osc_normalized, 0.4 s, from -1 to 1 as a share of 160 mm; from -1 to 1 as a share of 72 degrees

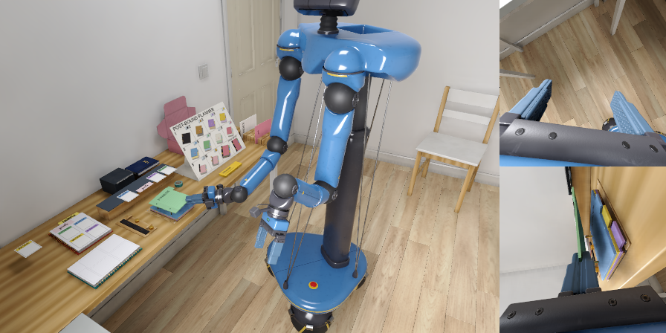R 633 -28 57, 96 -28 -9, -11 -6 -99, 3. L 444 457 142, 39 25 -89, 10 -97 -23, 94. Base. Camera 689 1193 919, -23 -83 -51, -96 29 -4

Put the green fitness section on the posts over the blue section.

[-0.004, -0.001, -0.088, -0.003, 0.003, 0.000, 1.00, 0.000, 0.000, 0.000, 0.000, 0.000, 0.000, -1.00, 0.000, 0.000, 0.000]
